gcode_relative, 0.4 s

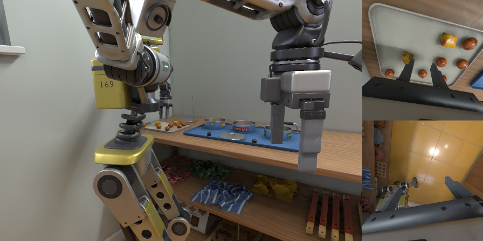R 376 -413 212, 0 0 -100, 0 -100 0, 110. L -27 636 65, -6 -12 -99, 85 -53 1, 43. Base. Camera 239 -756 332, -10 97 -20, 99 10 -4

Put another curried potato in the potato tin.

T2 G91 G1 X-41.2 Y6.1 Z-2.5 A-0.4 B0.6 C3.8 S42.5
